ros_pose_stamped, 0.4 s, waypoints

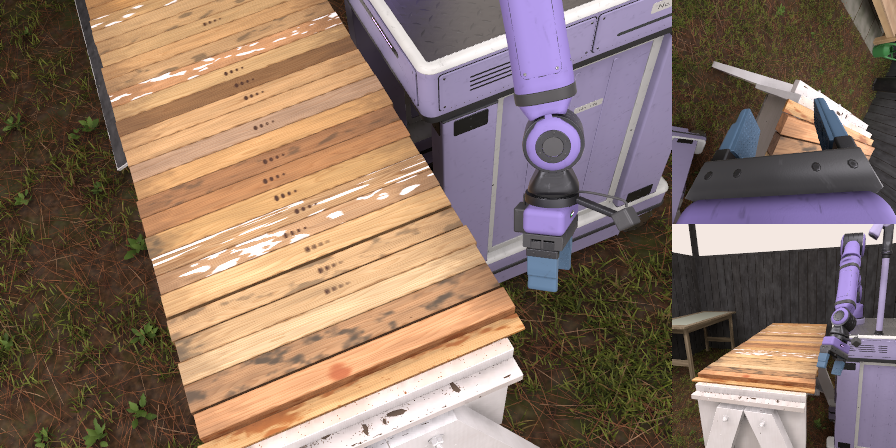R 351 718 388, 24 53 -81, 65 53 54, 68. Camera 699 1131 1281, -9 -57 -82, -93 35 -14
pose: {position: {x: 0.3505, y: 0.7183, z: 0.3875}, orientation: {x: 0.373, y: 0.876, z: 0.306, w: 0.005}}
gripper: {position: 0.0679}

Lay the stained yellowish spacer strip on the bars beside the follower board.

pose: {position: {x: 0.3537, y: 0.7617, z: 0.3496}, orientation: {x: 0.474, y: 0.777, z: 0.350, w: 0.222}}
gripper: {position: 0.0599}
